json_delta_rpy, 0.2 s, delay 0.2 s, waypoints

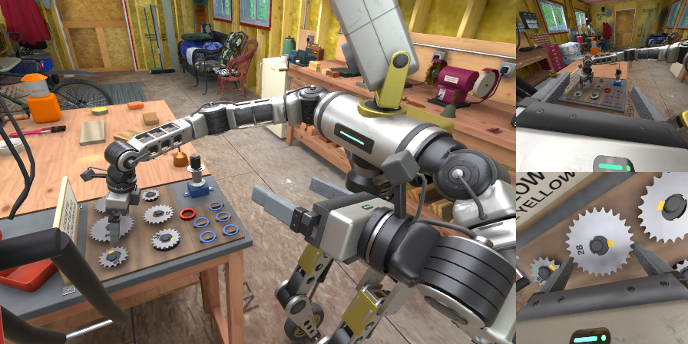R 622 -276 20, 22 -6 -97, -29 -96 -1, 110. L 375 154 325, 23 -97 -7, -94 -20 -27, 110. Base. Camera 573 421 549, -41 -76 -51, -89 46 2

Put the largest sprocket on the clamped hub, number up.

{"right": {"position": {"x": -0.1, "y": -0.3, "z": -4.0}, "rotation": {"roll": -0.8, "pitch": 0.0, "yaw": -0.1}, "grip": 0.89}, "left": {"position": {"x": 0.0, "y": 0.1, "z": -0.1}}, "base": {"forward": -0.6, "left": 0.0, "turn_left": 0.0}}
